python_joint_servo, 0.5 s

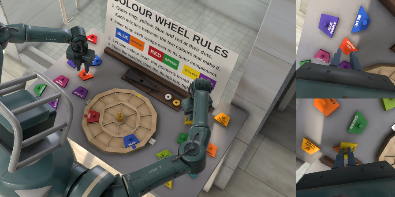R joints 95 34 -104 62 -80 82 -27, 590 -263 59, -1 2 -100, -81 59 2, 12. L joints 108 39 -124 85 -74 70 -122, 524 252 51, 0 1 -100, 33 -94 -1, 27. Torso joints 354. Base. Camera -205 -528 1401, 47 29 -83, 56 -83 4
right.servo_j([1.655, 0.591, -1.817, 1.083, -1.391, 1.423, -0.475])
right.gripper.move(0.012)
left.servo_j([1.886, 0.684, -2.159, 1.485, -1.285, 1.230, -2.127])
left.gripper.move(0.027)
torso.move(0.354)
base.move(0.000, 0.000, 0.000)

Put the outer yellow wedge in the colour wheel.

right.servo_j([1.680, 0.513, -1.821, 1.229, -1.383, 1.382, 0.403])
right.gripper.move(0.007)
